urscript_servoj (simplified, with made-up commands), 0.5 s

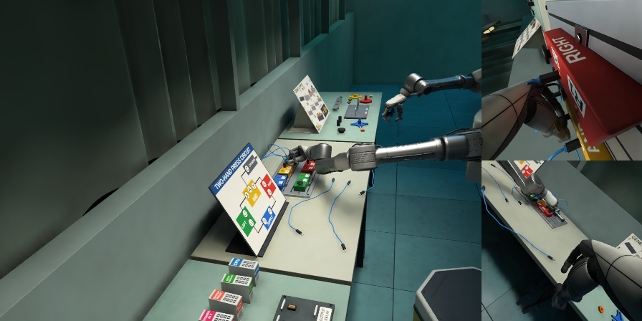R joints 71 81 -59 124 86 -56 23, 600 -241 155, 1 1 -100, 75 67 1, 13, tips 16 30 123, 18 71 124, 7 47 80, -11 43 71. L joints 72 54 -92 71 -12 -25 41, 898 316 56, 77 51 -37, -56 83 -1, 0, tips 18 -40 122, 19 -59 123, 7 -49 67, -11 -46 60. Torso joints 626. Base. Camera -299 1810 899, 66 -64 -40, -72 -69 -8
right: servoj([1.2419, 1.4054, -1.0306, 2.1722, 1.4987, -0.9775, 0.3951])
right: rq_move(224)
right: set_thumb([0.016, 0.030, 0.123])
right: set_index([0.018, 0.071, 0.124])
right: set_middle([0.007, 0.047, 0.080])
right: set_ring([-0.011, 0.043, 0.071])
left: servoj([1.2486, 0.9398, -1.6129, 1.2429, -0.2145, -0.4406, 0.7206])
left: rq_move(255)
left: set_thumb([0.018, -0.040, 0.122])
left: set_index([0.019, -0.059, 0.123])
left: set_middle([0.007, -0.049, 0.067])
left: set_ring([-0.011, -0.046, 0.060])
set_torso([0.626])
set_base([0.000, 0.000, 0.0000])

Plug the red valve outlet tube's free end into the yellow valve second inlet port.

right: servoj([1.2532, 1.3627, -1.0383, 2.2125, 1.4178, -1.0055, 0.5648])
right: set_middle([0.006, 0.047, 0.080])
left: servoj([1.2313, 0.9329, -1.5996, 1.2347, -0.2448, -0.4418, 0.7255])
left: set_thumb([0.018, -0.039, 0.122])
left: set_middle([0.007, -0.049, 0.068])
set_torso([0.625])
set_base([0.000, 0.000, -0.0005])
